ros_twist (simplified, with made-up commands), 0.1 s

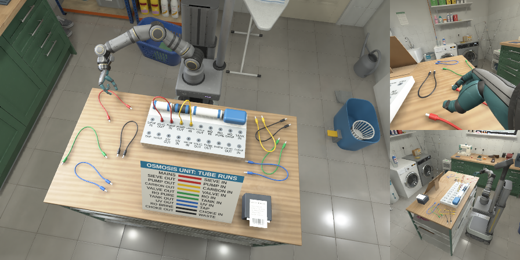R 355 -402 109, 42 68 -61, 85 -52 0, 18, tips 13 18 105, 13 61 105, 5 36 62. Base. Camera 1069 127 1191, -45 -4 -89, -14 99 2

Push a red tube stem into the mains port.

twist: {linear: {x: 0.000, y: 0.004, z: 0.002}, angular: {x: 0.00, y: 0.00, z: 0.00}}
gripper: {position: 0.018}
thumb: {thumb_x: 0.000, thumb_y: 0.000, thumb_z: 0.000}
index: {index_x: 0.000, index_y: 0.000, index_z: 0.000}
middle: {middle_x: 0.000, middle_y: 0.000, middle_z: 0.000}
cmd_vel: {linear: {x: 0.000, y: 0.094}, angular: {z: 0.00}}
